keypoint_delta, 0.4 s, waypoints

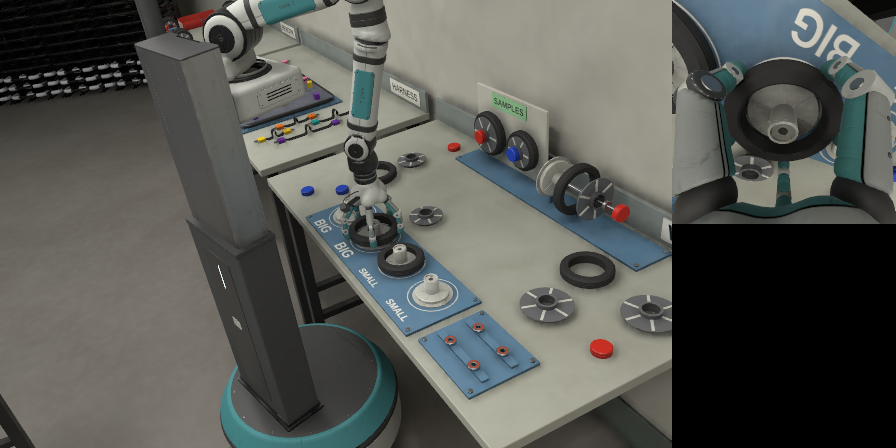R -49 913 1424, 0 100 0, 6 0 100, 132, tips 0 -75 148, 71 -24 147, 44 60 147, -44 59 147, -70 -23 147. Base. Camera 957, -9 53 85, 99 17 0

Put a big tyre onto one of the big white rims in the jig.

R500512500499499495500499504t500499500i501500500m500501500r500501500l499500500 B500500500
